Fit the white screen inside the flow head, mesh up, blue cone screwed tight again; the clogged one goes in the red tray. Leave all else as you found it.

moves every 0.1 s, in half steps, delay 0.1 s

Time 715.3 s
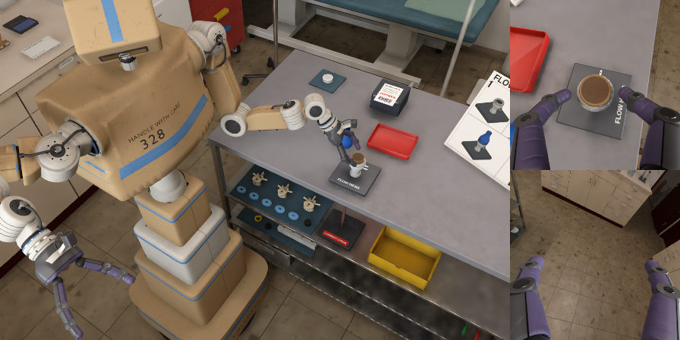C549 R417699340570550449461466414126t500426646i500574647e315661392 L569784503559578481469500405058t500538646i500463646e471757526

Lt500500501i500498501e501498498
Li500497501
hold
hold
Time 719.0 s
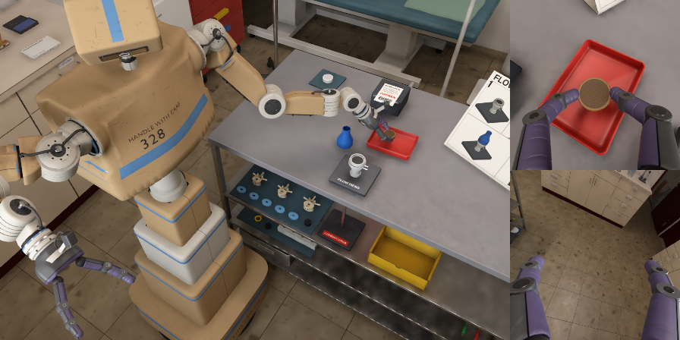C549 R417699340570550449461466414126t500426646i500574647e315661392 L606798540566575500500500400037t500526646i500473646e500743532

L496524501499500504500
L498514500
L498508500
L499508502
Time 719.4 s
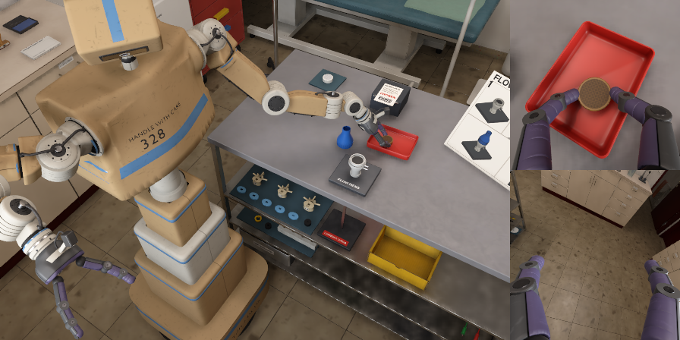C549 R417699340570550449461466414126t500426646i500574647e315661392 L605805540563578500500500400037t500526646i500473646e503741533

L499504502
hold
hold
L498496500500498500500t500494498i500509498
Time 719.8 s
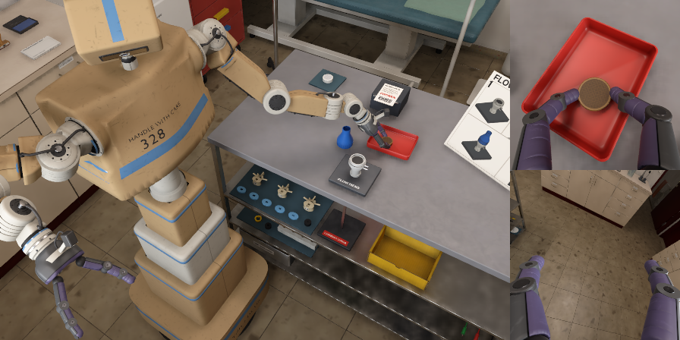C549 R417699340570550449461466414126t500426646i500574647e315661392 L605806540563578500500500400037t500526646i500473646e503741534

Lt500501500i500501500
Lt500502500i500498500
L499492502500502500500t500504500i500496500
L499474502t500508500i500492500
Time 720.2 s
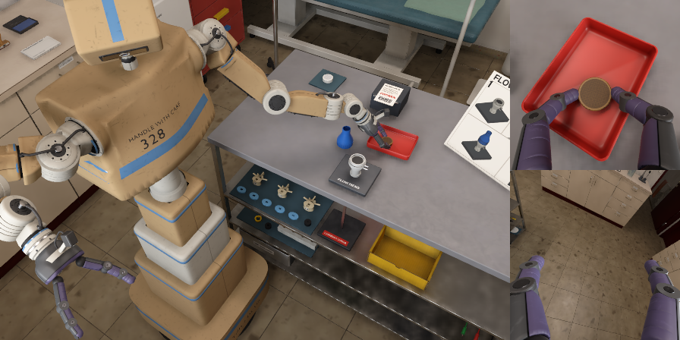C549 R417699340570550449461466414126t500426646i500574647e315661392 L605806540563578501501500400040t500528646i500472647e503741533

L497452505500500500500
L486434526500496500500i500496500
L473430550500490502500
L463446575499484502500e477522522
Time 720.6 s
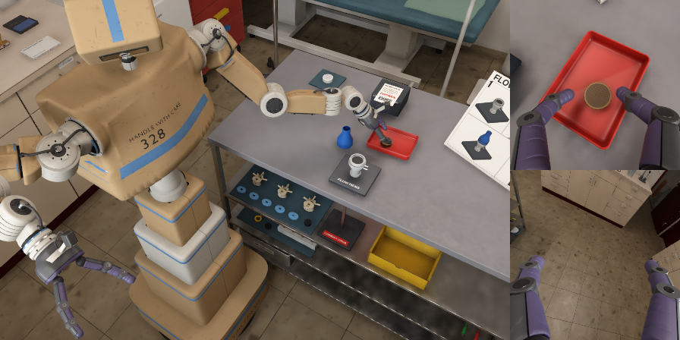C549 R417699340570550449461466414126t500426646i500574647e315661392 L604797543563578501501500400054t500536646i500465647e500743532

L455470593499480504500
L451486603499478504500
L450490607501478504500
L452492605501478504500
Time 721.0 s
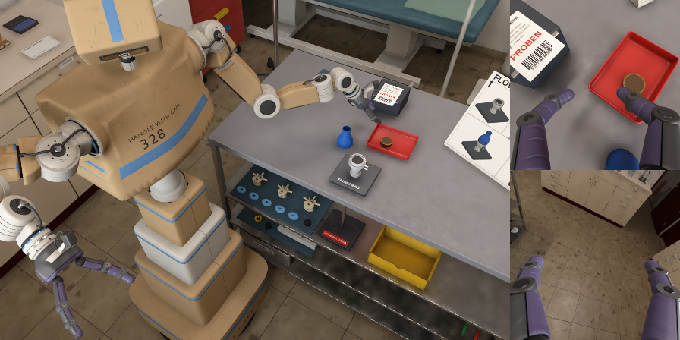C549 R417699340570550449461466414126t500426646i500574647e315661392 L595789561561579509515500401055t500536646i500465647e494748537

L451492603499476504500
L448492606499474504500
L449492603499474504500
L449492603499476502500
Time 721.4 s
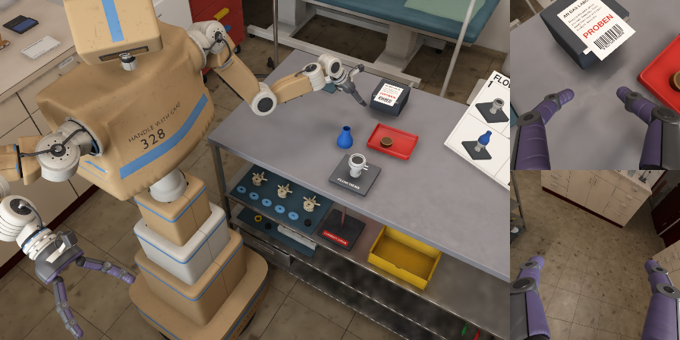C549 R417699340570550449461466414126t500426646i500574647e315661392 L584787584556581519532500405055t500536646i500465647e491750544

L450492605499476502500
L452490605501474504500
L451492601499476504500
L449494601499476504500
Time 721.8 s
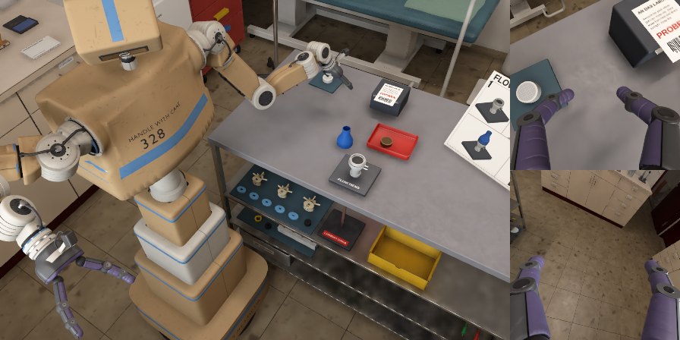C549 R417699340570550449461466414126t500426646i500574647e315661392 L573786607550582528549500413055t500536646i500465647e490750551

L451496601499476504500
L454510596499478502500e499486546
L462528579499482502500
L476538545500488502500
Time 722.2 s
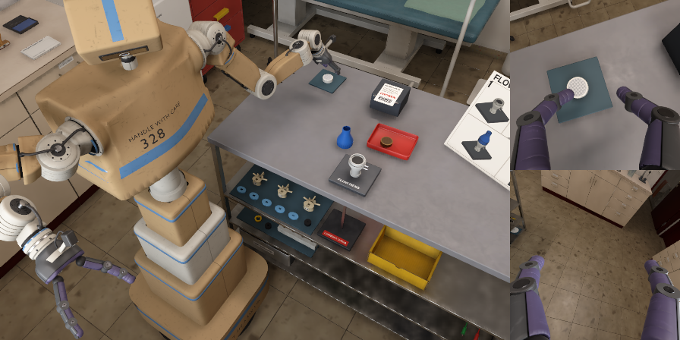C549 R417699340570550449461466414126t500426646i500574647e315661392 L562787629543584534563499422055t500536646i500465647e491747561

L490538517
L496522501
L498506499
hold
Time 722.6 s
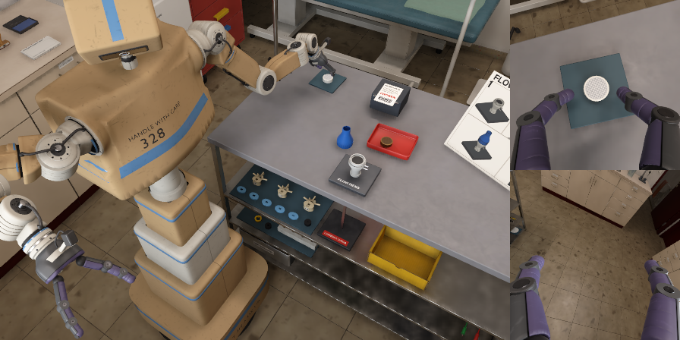C549 R417699340570550449461466414126t500426646i500574647e315661391 L559794635540584536567500426055t500536646i500465647e491746563

hold
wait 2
L500496498
hold
hold
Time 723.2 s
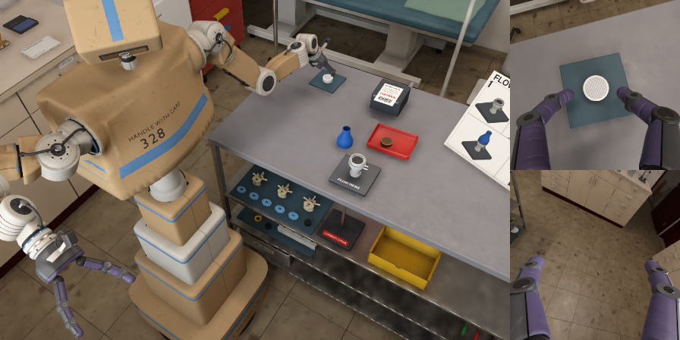C549 R417699340570550449461466414126t500426646i500574647e315661391 L559794635540584536567500426055t500536646i500465647e491746563

L498498500
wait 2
L493502496
L488508493
L496522499
L508534508
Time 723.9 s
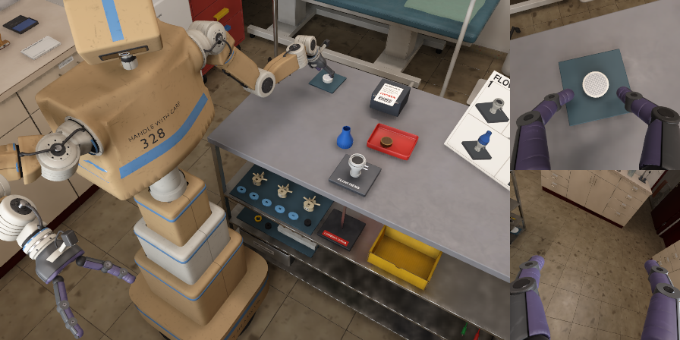C549 R417699340570550449461466414126t500426646i500574647e315661391 L558796634540584536567500426055t500536646i500465647e490747562

L513530511
L511522512
L509518510
L506514507
